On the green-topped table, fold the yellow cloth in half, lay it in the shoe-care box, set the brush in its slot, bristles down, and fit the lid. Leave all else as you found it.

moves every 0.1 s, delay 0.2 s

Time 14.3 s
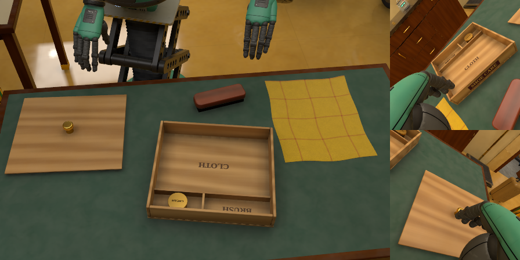C551 R431712494500600500474500403096t515488623i521606624m504606625r487607622l472604602e353669536 L538694487500600499524501597096t515512623i521394624m504394625r487393622l472396602e571705565

hold
B501504502
B503513508
B506526517
B508539526
B510550533
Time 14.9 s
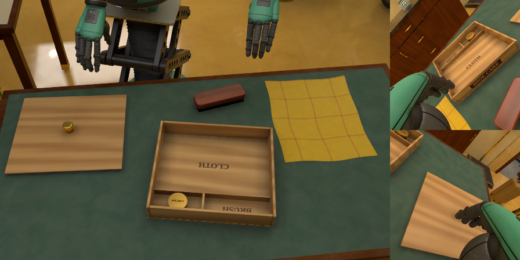C551 R434712493501600500476500403096t515488623i521606624m504606625r487607622l472604602e356669534 L541693487501600499523501597096t515512623i521394624m504394625r487393622l472396602e573705565

R504500499 L504502499 B512558538
B513563541
B513566543
B513565543
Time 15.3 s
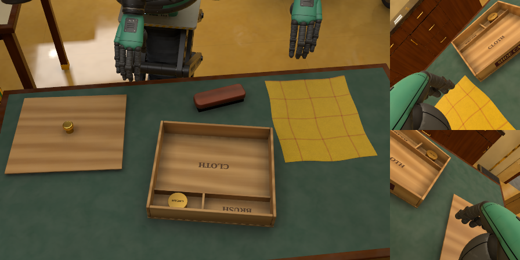C551 R459712484500600500484500401096t515488623i521606624m504606625r487607622l472604602e379669518 L567694487500600499515501599096t515512623i521394624m504394625r487393622l472396602e593705568

B512561540
B511554536
B509545530
B508534523
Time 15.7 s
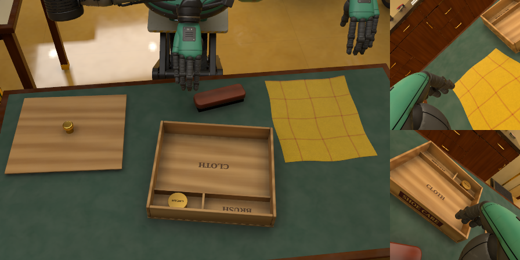C551 R502712474500600501497501400096t515488623i521606624m504606625r487607622l472604602e413669499 L609695491500600499502501600096t515512623i521394624m504394625r487393622l472396602e620705574

B505521514
hold
hold
hold
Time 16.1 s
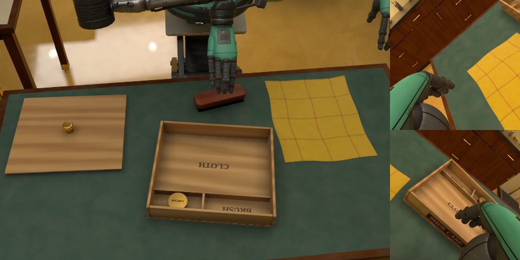C551 R521712471499600500502500400096t515488623i521606624m504606625r487607622l472604602e434669490 L627695495500600499496501600096t515512623i521394624m504394625r487393622l472396602e635705579

hold
hold
hold
hold
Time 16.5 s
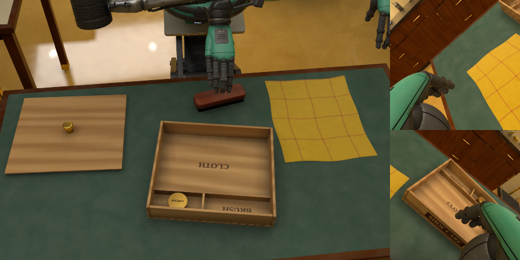C551 R520712472500600500502500400096t515488623i521606624m504606625r487607622l472604602e434669490 L625694495500600499496501600096t515512623i521394624m504394625r487393622l472396602e635705579

hold
hold
hold
hold
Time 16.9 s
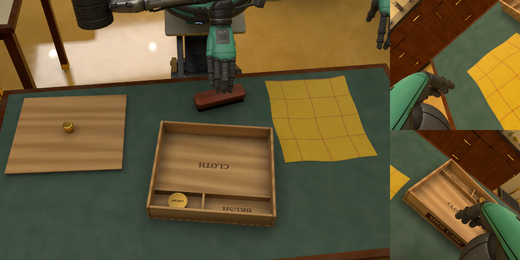C551 R520712472500600500502500400096t515488623i521606624m504606625r487607622l472604602e434669490 L625694495500600499496501600096t515512623i521394624m504394625r487393622l472396602e635705579

Lm500503500
Li498500500m500520498r500513502l500503502
Li496500500m500547483r500540494l502524507
Li495500500m502555459r502561468l506556494
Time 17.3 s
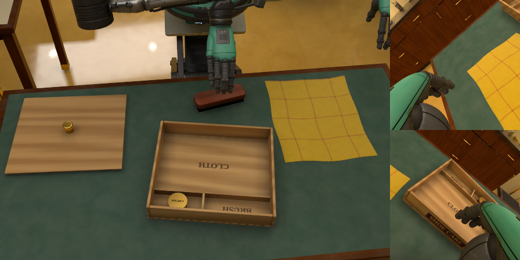C551 R520712472500600500502500400096t515488623i521606624m504606625r487607622l472604602e434669490 L625694495500600499496501600096t515512623i521394624m504396625r487394622l472396602e635705579

Lm503537455r503549450l507560465
Li498500500m502514469r502522455l504536454
Ll501507468
Lm500501496l500499487
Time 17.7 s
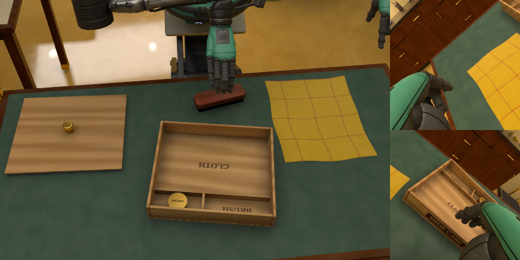C551 R520712472500600500502500400096t515488623i521606624m504606625r487607622l472604602e434669490 L625694495500600499496501600072t515512623i516396624m506455582r490459581l479460583e635705579

Lr500500498
Rm500497500 Lr500500498l501500498
Ri498500500m500480498r500487501l500497502 Ll501500498
Ri496500500m500453483r500460494l502476507
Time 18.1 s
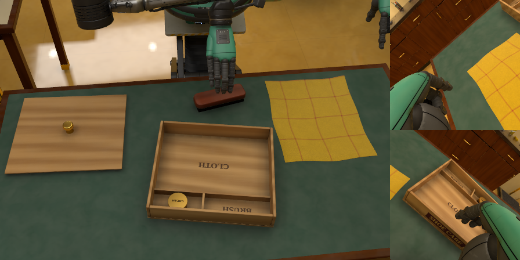C551 R520712472500600500502500400096t515488623i521606624m504606625r487607622l472604602e434669490 L625694495500600499496501600072t515512623i515394624m506457575r490460567l478461561e635705579

Ri495500500m502445459r502440468l506444494 Ll500500499
Rm503462455r503451451l507440465
Ri498500500m502486469r503478455l504464454
Rl501493468
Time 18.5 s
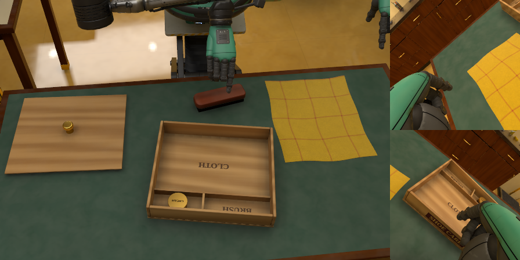C551 R520712472500600500502500400075t515488623i517605624m505550596r488551602l476559604e434669490 L625694495500600499496501600072t515512623i515394624m506457574r490460566l479461560e635705579

Rm500500496r500500492l500501487
Rt500501500i500499500r500500497l501501495 Lt500499500i500501500
R505502500t500506502i500493502 L499504498t500494502i500506502
R511505499500500499500t500511501i500488501 L498510494500500501500t500489501i500511501
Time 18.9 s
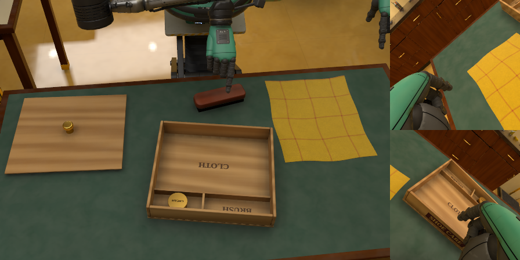C551 R520712472500600500502500400072t515488623i515605624m506544575r490540568l478539563e434669490 L625694495500600499496501600072t515512623i515394624m506457574r490460566l479461560e635705579

R524510497500499497500t500515501i500485501l500500499 L496521488500500503500t500485501i500515501
R536515496501499496500 L495532482500499505500i500511500
R546519495501499495500t500503500 L493541477500499505500t500497500i500503500
R550521494500499494500t500501500 L492545475500499506500t499500500
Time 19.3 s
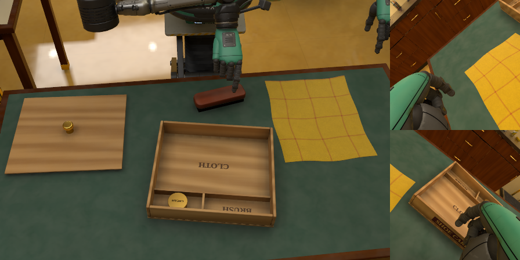C551 R525714471502600500503500400054t515499625i515592626m506544574r490540566l479539560e438670489 L624698492499600499496501600054t515501625i515407626m506457574r490460566l479461560e635705580

R552522494500499493500t500506500i500494500m500500499r500500499l500500499 L492546474500499506500t500495500i500504500e499500503
R551522495500498493500t500502500i499500500m500500499r499500500l501500500 L492546474500499506500t500484500i500515500m500500498r500500498l500499498e501496501
R547525496500499494500t500504500i500495500l501500500 L492545475499499505500t501473498i501526498m500500497r500500497l501500497
R541529496500499496500t500499500i500503500m500500501l500500501 L492545476499499504500t500503500i500496500m500500501r500500501l501500500
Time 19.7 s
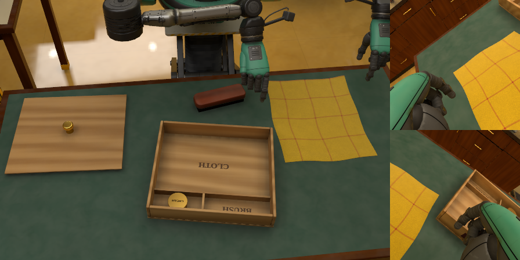C551 R547724468510600502504501400043t515506625i515585626m506544574r490540566l479539559e454675486 L621718481489599501495499600044t515494625i515413626m506457574r490460566l478461560e634707581

R533532496500499497500 L492542478m500500502
R526533497r501500500e522529503 L493539480l500500502
R517529498e516530503 L495530485
R511521499 L497520490
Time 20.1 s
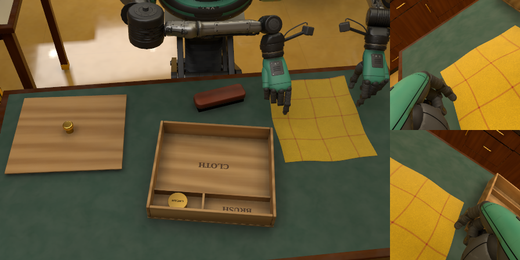C551 R562736466514599502506501400044t515506625i515587626m506544575r489540566l478539560e468681486 L617736472485599501494499600040t515491625i515415626m506457574r490460566l479461559e635705579

R505511499 L498510495
L499504498
hold
hold
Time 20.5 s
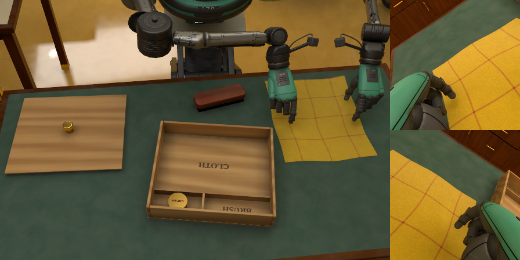C551 R567743465515599502506501400045t515506625i515588626m506544575r491540566l479539560e473689487 L616743468485599500494499600044t515494625i515413626m506457574r490460566l479461560e636702576

hold
hold
L500499500
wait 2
L500499500
Le498509498
Le496518498
L499500500e493527496
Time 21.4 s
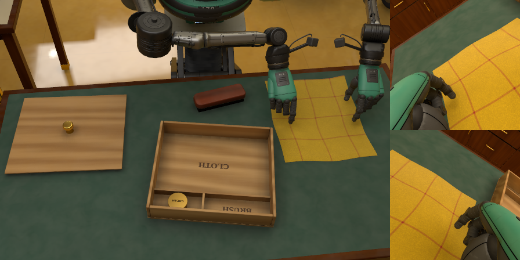C551 R567743465515599502506501400045t515506625i515588626m506544575r491540566l479539560e472689487 L616743468485599500494499600044t515494625i515413626m506457574r490460566l479461560e636702576

Le491530495
L499499499e490530493
Le488531492
L499499500e486533490
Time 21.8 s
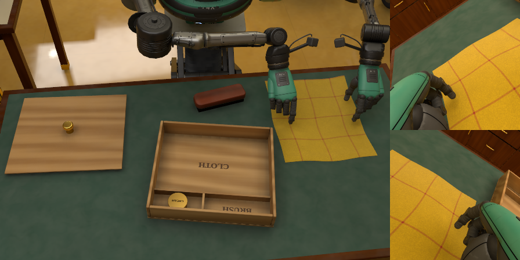C551 R567743465515599502506501400045t515506625i515588626m506544575r491540566l479539560e472689487 L616743468485599500494499600044t515494625i515413626m506457574r490460566l479461560e634712575

L499499500e483535488
L499499500500501500500e480535485
L499499499e478534483
Le478530483
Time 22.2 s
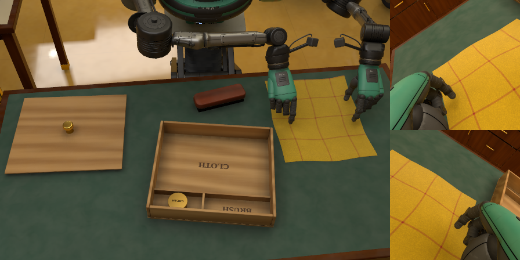C551 R566743465515599502506501400045t515506625i515588626m506544575r491540566l479539560e472690487 L616743468485599500494499600044t515494625i515413626m506457574r490460566l479461560e628725571

hold
hold
hold
hold
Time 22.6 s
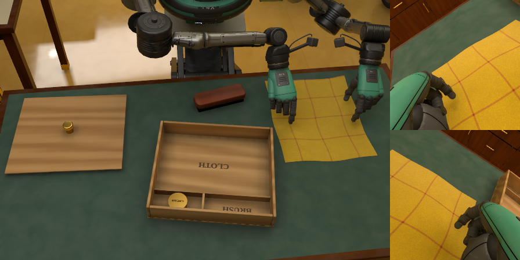C551 R566743465515599502506501400045t515506625i515588626m506544575r491540566l479539560e472689487 L616743468485599500494499600044t515494625i515413626m506457574r490460566l479461560e620736565

R500502500 L500502500
R500506499 L499505500
R499510498 L499510501
R498513498 L499512501
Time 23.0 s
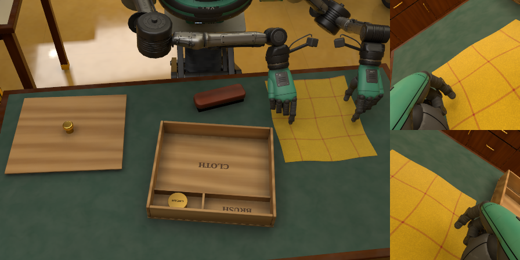C551 R567743465515599502506501400045t515506625i515588626m506544575r491540566l479539560e472690487 L616743468485599500494499600044t515494625i515413626m506457574r490460566l479461560e620736566

R498513498 L500512501500499500500
R499511498 L500510500
R499507499 L499507500
R500505500 L499506500
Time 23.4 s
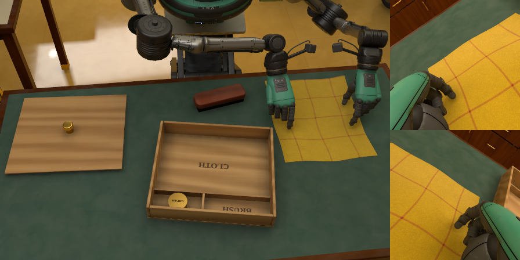C551 R566749464515599502506501400045t515506625i515588626m506544575r491540566l479539560e472692487 L616748468485599500494499600044t515494625i515413626m506457574r490460566l479461560e619737567

Li500501500
R500504499t499501500i499498500l500500499 L500505500t500495500i500506500m500500498r500500498l500500499
Rt500506500i500494500m500500498r500500498l500500498 L500504500t501492500i501510500m500500497r500500497l501500497
Rt500508500i500492500m500500497r500500497l501500497 Li501509500m500500497
R500503500t500508500i500493500m500500497 L500503500t501494500i501508500m500500497r500500497l501499497
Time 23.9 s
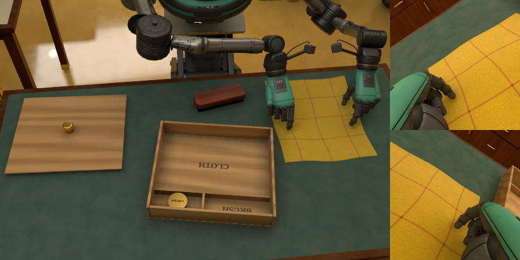C551 R566749464515599501506500400045t516506625i515588626m506544575r491540566l479539560e472692487 L616748468485599499493500600044t514494625i515413625m506457574r490460566l478461560e618738568

Rt500506500i500494500m500500497r500500497l501500497 Lt500496500i500506500m500500497r500500497
Ri500496500m500500497r499500497 Lt500498500i500505500m500500497l500500498
Rt500503500i500497500m500500497 Li500504500r500499498l500500498
Ri500498500r500501499l500501499 Lt500499500i500503500r500499499l500500499
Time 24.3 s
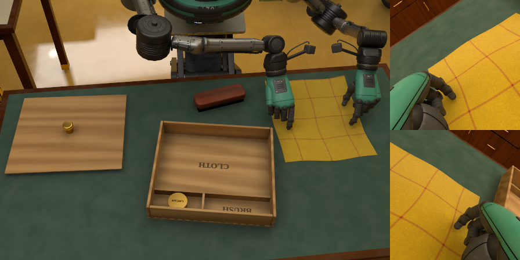C551 R566749464515599501506501400043t516507625i515586625m506544571r491540563l479539557e472692487 L616748468485599499494500600040t515491625i515415625m506457570r490460562l479460556e618738568

Rt500507500i500494500m500500501r500501501l500501501 Lt500495500i500507500m500500501r500499501l500500501
Rt500517499i500483499m500500501r500501500l500501500 Lt501485499i501518499
Rt501529496i502472496m500500499r500501499l500500499 Lt502473496i503529496m500499499r500499499l500499500
R500503500501501500500t502533493i503468493m500500497r500500497l500500498 Lt502469493i503533493m500500497r500500497l501499498
Rt502531492i503473492m500500497r500500497l500501498 Lt502472492i503529491m500500497r500500497
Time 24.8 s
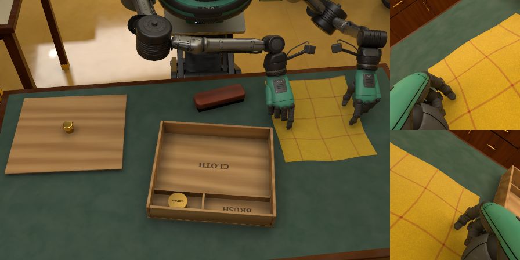C551 R566749464515599501506501400039t516510625i515583625m506544569r490541561l479540556e472692487 L616748468485599499494500600036t515488625i515417625m506457569r490459561l478460555e618738568

R500501498501500500500t502522493i502483494m500500497l500501498 L500502499501500500500t501480493i502518493m500500497r500499497l500499498
R500500500t501515495i502488496m500500497r500501498l500501498 Lt501484494i502515494l500499498
R500501500501500500500t501516494i502486495l500501498 L500503501t501484494i502516493m500499498r500499498
R501502500501500500500t501517493i502485494m500501498r499501498 L500503501502500500500t502483494i503518493m500499498r500499498l500500499
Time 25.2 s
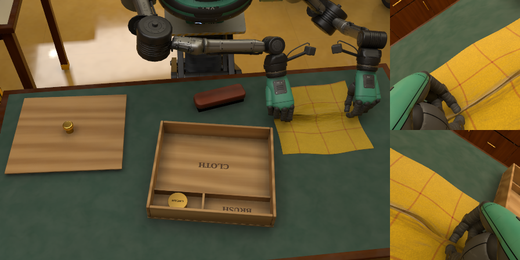C551 R566750464515599503506502400000t517539620i518554620m506544566r490541558l478541553e472692487 L616749468485599500494499600000t517461620i517445621m506456565r490459558l479459553e618738568

R501503500t501518493i501483493r499501499 Lt502482493i504519492l500500499
R501503500501500500500t501519492 Lt502482492i504520491
Rt500519492 L501504500502500500500t502481492i504521491
R500504499502500501500i499482492 Lt502483493i504519492
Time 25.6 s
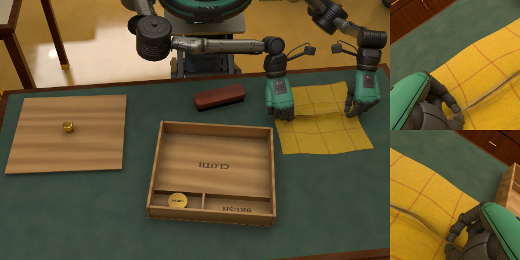C551 R566750464515599504506503400000t519540621i523553622m506545563r490542556l478542551e472692487 L615748468485599501494498600000t516460621i516444622m506455563r490457556l478458551e619737567

Rt500518493i499483492 L501504500502500500500t501484494i503518493
Ri500483493r500501499 L501504501t501486495i503516494
R500504500501500501500t501514496i501486495 L501503501502500500500t501489497i502513496
R500503500t500511497i498489496 Lt500491498i501510497
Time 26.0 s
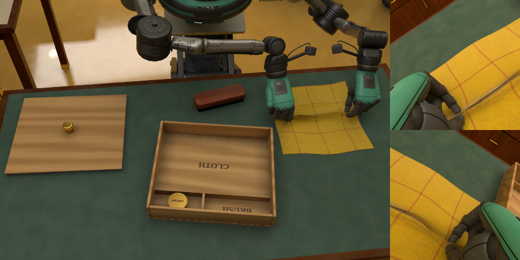C551 R566750464515599505506505400000t516540621i518554622m506545563r490542556l478542551e472693487 L615748468485599502493497600000t516461621i516445623m506455563r490457556l478458551e619737566

R500504500502500501500t499508498i497492497 L500504500502501501500t500493499i501508498
R499504500t500505499i499495498 L500504500502501501500t501496499i501505499
Rt500502500i499497500 L500504500502500500500t500498500i500503500
R499504500501500500500t500500501i499500500r500500501 L500504500502500500500t500499500i500501500m500500501r500500501l501500501
